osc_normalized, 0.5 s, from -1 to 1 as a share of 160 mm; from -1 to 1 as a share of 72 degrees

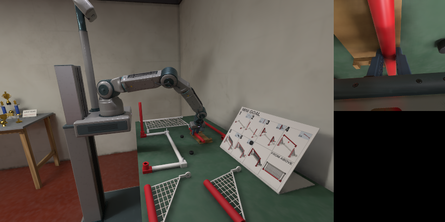R 646 53 26, -1 48 -88, -100 -2 0, 21. Base. Camera 223 -984 492, 19 95 -24, 98 -20 -4

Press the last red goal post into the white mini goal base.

[-0.005, -0.002, 0.194, -0.007, 0.000, -0.010, 1.00, 0.000, 0.000, 0.000]
